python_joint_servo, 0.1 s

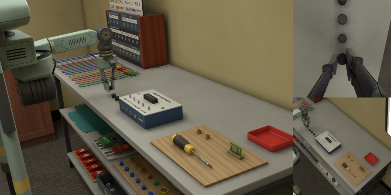R joints -89 95 86 93 84 94 88, 630 359 45, -1 0 -100, -100 6 1, 18. Torso joints 609. Base. Camera -8 -1182 576, 44 83 -34, 86 -50 -8
arm.servo_j([-1.545, 1.665, 1.500, 1.627, 1.468, 1.641, 1.538])
arm.gripper.move(0.018)
torso.move(0.609)
base.move(0.000, 0.000, 0.000)

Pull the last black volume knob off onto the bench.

arm.servo_j([-1.549, 1.642, 1.523, 1.642, 1.493, 1.615, 1.531])
arm.gripper.move(0.010)
